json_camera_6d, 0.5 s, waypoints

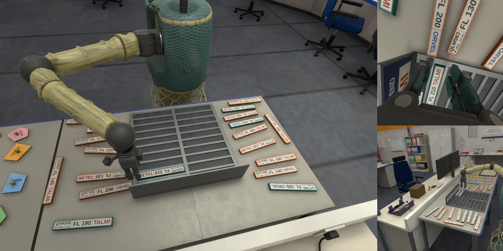R -222 181 794, -4 64 77, -18 -76 63, 40. Base. Camera 817, 5 -64 -77
{"arm": {"position": [-0.222, 0.181, 0.794], "rotation": [-0.982, 0.112, -0.151, -0.182, -0.759, 0.625], "gripper": 0.040}, "base": [0.000, 0.000, 0.000]}

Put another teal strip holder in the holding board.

{"arm": {"position": [-0.352, 0.290, 0.698], "rotation": [-0.991, 0.063, -0.119, -0.124, -0.765, 0.632], "gripper": 0.041}, "base": [0.000, 0.000, 0.000]}
